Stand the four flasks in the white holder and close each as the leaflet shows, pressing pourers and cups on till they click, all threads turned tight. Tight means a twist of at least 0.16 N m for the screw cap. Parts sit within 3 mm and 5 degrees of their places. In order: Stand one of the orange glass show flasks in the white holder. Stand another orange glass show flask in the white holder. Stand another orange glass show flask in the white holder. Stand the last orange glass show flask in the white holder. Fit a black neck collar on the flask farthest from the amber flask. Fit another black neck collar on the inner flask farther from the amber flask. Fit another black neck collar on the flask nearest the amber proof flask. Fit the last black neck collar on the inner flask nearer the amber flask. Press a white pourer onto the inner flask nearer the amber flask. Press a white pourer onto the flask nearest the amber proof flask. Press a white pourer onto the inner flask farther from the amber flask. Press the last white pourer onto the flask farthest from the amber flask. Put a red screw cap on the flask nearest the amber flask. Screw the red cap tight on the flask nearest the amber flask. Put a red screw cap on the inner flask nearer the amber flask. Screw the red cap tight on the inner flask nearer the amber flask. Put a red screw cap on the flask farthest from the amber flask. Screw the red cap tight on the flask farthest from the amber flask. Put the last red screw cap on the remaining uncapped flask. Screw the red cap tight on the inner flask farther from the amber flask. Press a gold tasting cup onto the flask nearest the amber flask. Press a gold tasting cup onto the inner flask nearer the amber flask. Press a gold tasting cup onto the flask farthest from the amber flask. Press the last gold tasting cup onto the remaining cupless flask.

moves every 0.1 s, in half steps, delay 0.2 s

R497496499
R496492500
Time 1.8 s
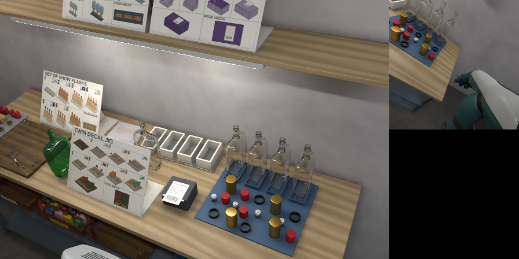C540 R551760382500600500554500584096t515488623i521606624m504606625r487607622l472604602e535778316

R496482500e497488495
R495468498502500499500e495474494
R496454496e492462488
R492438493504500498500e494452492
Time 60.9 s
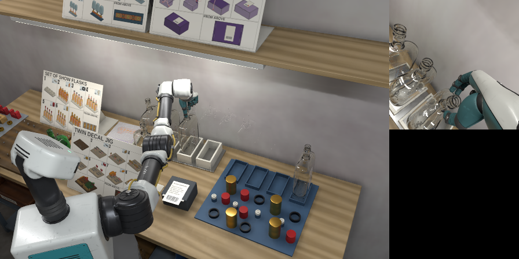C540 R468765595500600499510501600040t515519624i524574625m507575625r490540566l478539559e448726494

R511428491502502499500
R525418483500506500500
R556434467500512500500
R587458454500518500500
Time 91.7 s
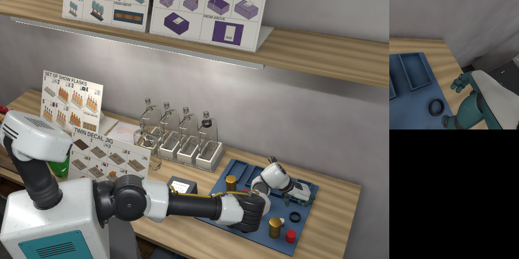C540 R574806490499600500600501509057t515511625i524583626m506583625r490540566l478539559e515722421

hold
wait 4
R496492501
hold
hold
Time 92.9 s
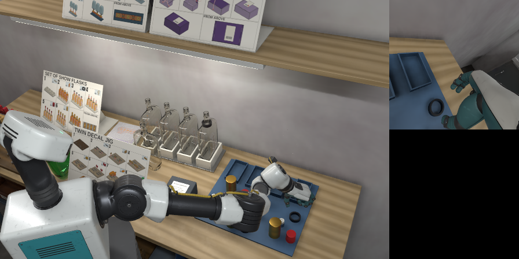C540 R575806490500600500600500509057t515511625i524583626m506583625r490540566l478539559e514724421

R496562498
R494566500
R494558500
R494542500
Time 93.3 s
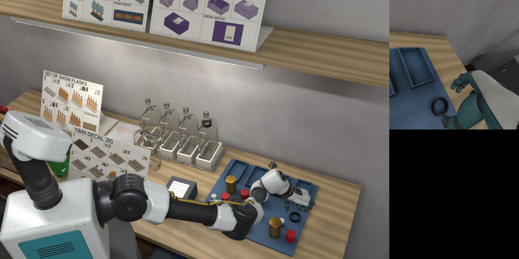C540 R575815490500600500600500508057t515511625i524583626m506583625r490540566l478539559e508735423

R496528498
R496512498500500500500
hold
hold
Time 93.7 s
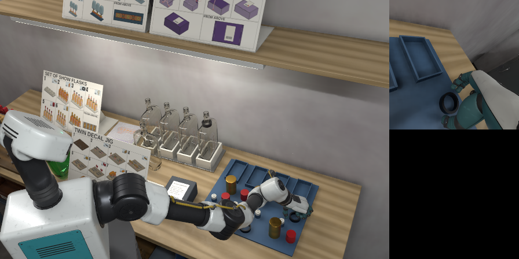C540 R575825490500600500600500508057t515511625i524583626m506583625r490540566l478539559e500744431

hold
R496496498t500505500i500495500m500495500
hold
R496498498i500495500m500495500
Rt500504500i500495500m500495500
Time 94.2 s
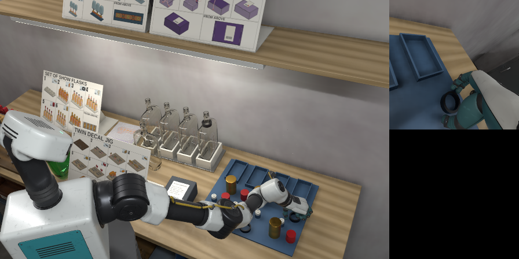C540 R574826490500600500600500508053t515513625i524580626m506581626r490540566l478539559e499745432

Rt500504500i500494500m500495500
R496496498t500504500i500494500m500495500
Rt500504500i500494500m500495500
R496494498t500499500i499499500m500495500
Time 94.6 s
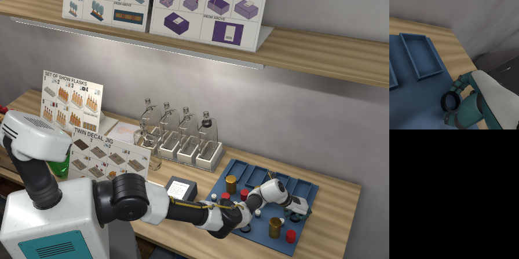C540 R574826490500600500600500508042t515517625i524575626m506575625r490540566l478539559e499745432

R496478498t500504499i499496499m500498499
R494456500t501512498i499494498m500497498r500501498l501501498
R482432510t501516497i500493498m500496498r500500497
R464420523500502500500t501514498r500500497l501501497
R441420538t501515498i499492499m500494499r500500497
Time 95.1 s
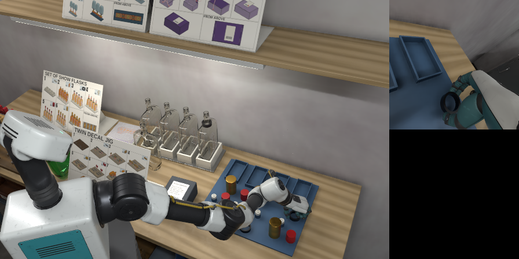C540 R574823490500600500600500508040t515517624i524572625m506572625r490540566l479539559e502743428

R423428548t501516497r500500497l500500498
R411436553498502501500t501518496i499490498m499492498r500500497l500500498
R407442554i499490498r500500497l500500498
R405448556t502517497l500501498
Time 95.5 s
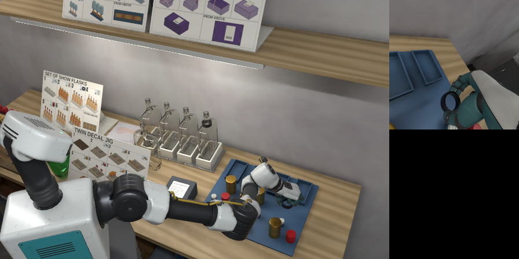C540 R564809497500600500600500507039t515519624i524573626m507572625r490540562l479540556e510732422

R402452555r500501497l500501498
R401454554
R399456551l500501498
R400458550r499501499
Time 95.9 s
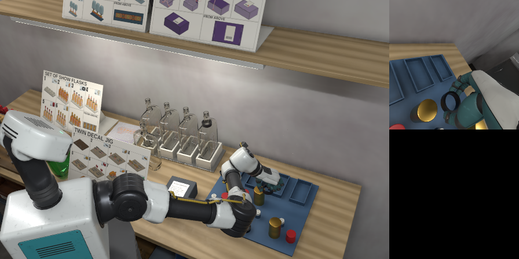C540 R546799507500600500600500506038t515519624i524572626m506572625r490540558l479541553e508735426

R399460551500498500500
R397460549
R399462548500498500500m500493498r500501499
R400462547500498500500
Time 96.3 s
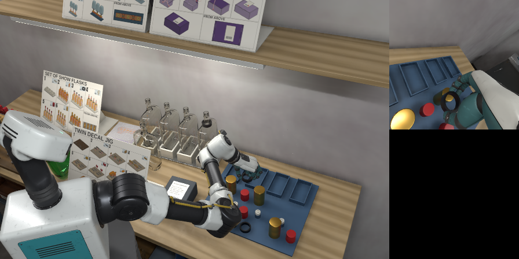C540 R526790517500600500600500507038t515519624i524572626m506572625r490542557l478542551e496747434

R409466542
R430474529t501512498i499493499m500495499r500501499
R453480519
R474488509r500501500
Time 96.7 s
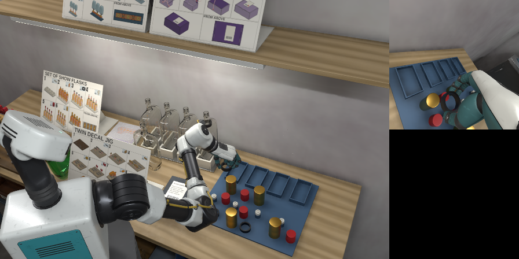C540 R506783527500600500600500508038t515519624i524572626m506572625r490542556l478542551e478756446

R487492503m500495498
R494496500
hold
hold
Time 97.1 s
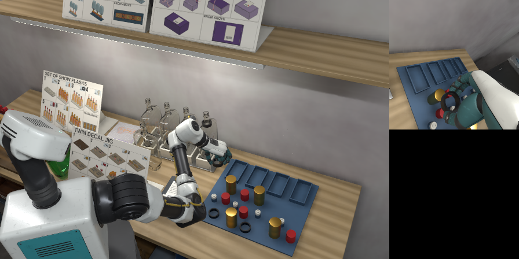C540 R500781530500600500600500508039t515519624i524573626m506572625r490543556l478542551e472757450

hold
hold
hold
R500498497
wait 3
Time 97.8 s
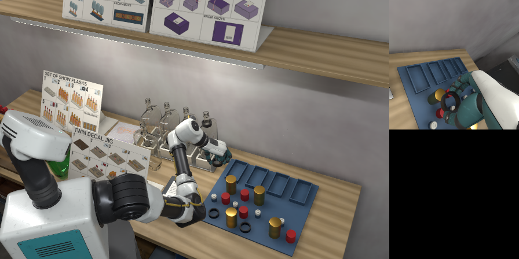C540 R500781530500600500600500508039t515519624i524573626m506572625r490543556l478542551e471757451

B503503503
B511511511
B521522523
B530531532
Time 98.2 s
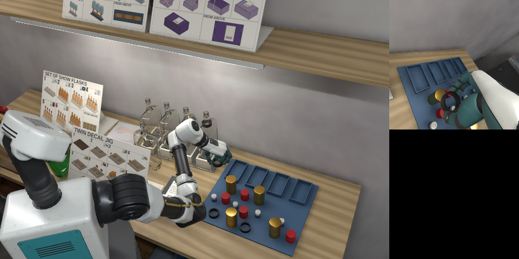C540 R499781530500600500600500508039t515519624i524573626m506572625r490543556l478542551e471757451

B536538538
B537539539
B534535536
B527528529
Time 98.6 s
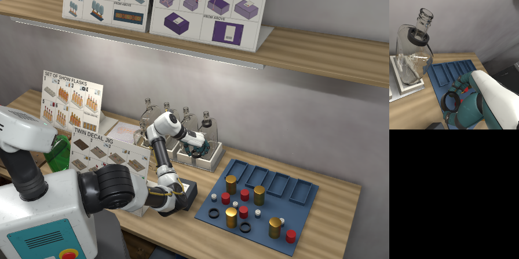C540 R473781548500600500599500517039t515519624i524573626m506572625r490543556l478542551e451757466

B516517518
hold
hold
hold
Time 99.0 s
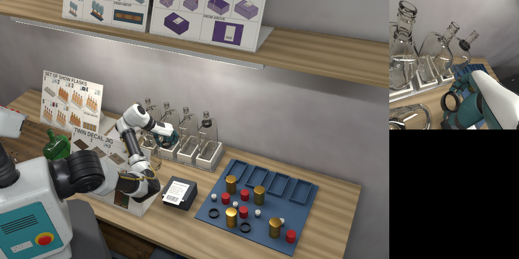C540 R443781563501600500597500525039t515519624i524573626m506572625r490543556l478542551e432757479

hold
hold
hold
hold
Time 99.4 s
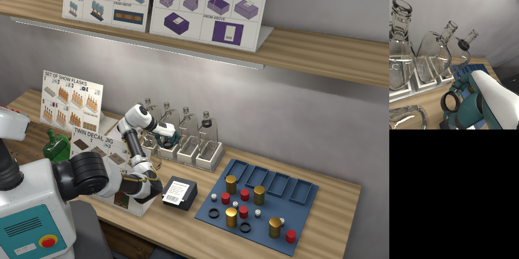C540 R447781562500600500597500525039t515519624i524573626m506572625r490543556l478542551e432757479

hold
hold
hold
hold
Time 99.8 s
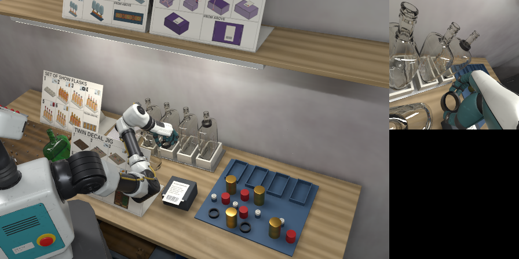C540 R445781563500600500597500525039t515519624i524573626m506572625r490543556l478542551e431757479

R503480510500498500500
R513462525500494500500
R524440544500490500500
R533426555500486500500
